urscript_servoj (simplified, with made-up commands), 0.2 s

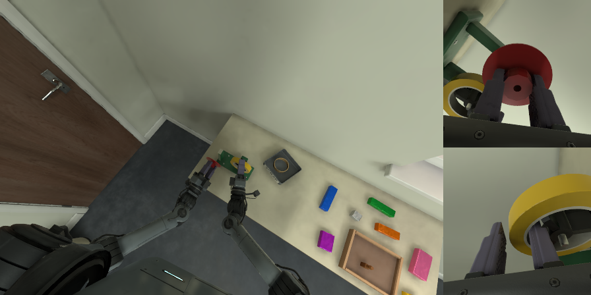R joints 6 4 -69 60 56 13 -60, 468 22 142, 97 24 0, 0 0 -100, 31. L joints -17 13 -33 75 30 32 -39, 410 159 105, 99 -17 0, 9 52 85, 33. Torso joints 624. Base. Camera 213 22 931, 35 14 -93, 38 -92 0
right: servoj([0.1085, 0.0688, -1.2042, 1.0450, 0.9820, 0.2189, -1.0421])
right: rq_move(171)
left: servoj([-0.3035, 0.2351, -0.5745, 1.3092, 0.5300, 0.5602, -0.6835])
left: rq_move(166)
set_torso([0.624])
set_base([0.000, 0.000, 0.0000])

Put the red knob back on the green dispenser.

right: servoj([0.1064, 0.0657, -1.2048, 1.0400, 0.9836, 0.2234, -1.0414])
left: rq_move(198)
set_base([0.000, 0.000, -0.0001])
